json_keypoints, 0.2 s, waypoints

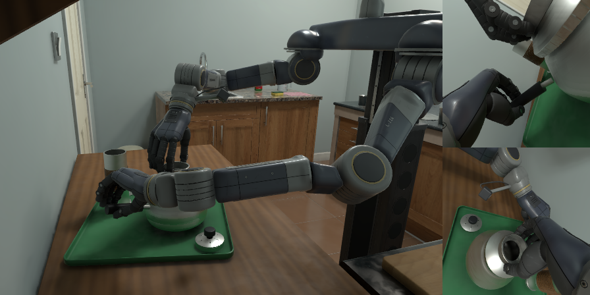R 578 -29 149, 1 0 -100, 71 71 0, 58, tips 15 11 125, 21 84 125, 4 83 125, -13 76 122, -28 86 109. L 728 15 93, 53 -40 -75, -15 82 -55, 16, tips 14 -31 124, 20 -61 125, 5 -63 125, -12 -56 122, -28 -59 110. Base. Camera 792 684 422, -41 -87 -29, -91 42 2
{"right": {"points": [577.3, -29.4, 268.5, 550.5, -56.9, 148.4, 605.4, -2.0, 148.6], "thumb": [14.8, 11.0, 124.6], "index": [21.4, 84.0, 125.3], "middle": [3.6, 83.2, 125.3], "ring": [-12.6, 76.2, 121.6], "little": [-27.5, 85.9, 109.3]}, "left": {"points": [664.0, 62.8, 182.4, 725.4, 29.8, 83.1, 730.8, 0.2, 102.8], "thumb": [14.3, -31.0, 123.8], "index": [19.6, -61.3, 125.4], "middle": [4.6, -62.7, 125.4], "ring": [-12.4, -56.0, 121.8], "little": [-28.0, -58.6, 109.6]}, "base": [0.0, 0.0, 0.000]}

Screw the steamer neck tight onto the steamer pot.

{"right": {"points": [578.3, -28.4, 267.8, 549.6, -41.1, 147.8, 607.8, -16.4, 147.9], "thumb": [18.2, 46.3, 116.6], "index": [20.4, 61.9, 122.2], "middle": [4.0, 69.3, 122.3], "ring": [-12.7, 76.0, 121.6]}, "left": {"points": [663.0, 62.5, 182.3, 725.8, 23.7, 87.2, 729.0, 6.2, 98.8], "thumb": [19.1, -62.2, 110.2], "index": [19.7, -40.2, 116.5], "middle": [4.9, -51.9, 121.1], "ring": [-12.4, -56.5, 121.8], "little": [-27.9, -58.6, 109.6]}, "base": [-0.3, -0.1, 0.000]}
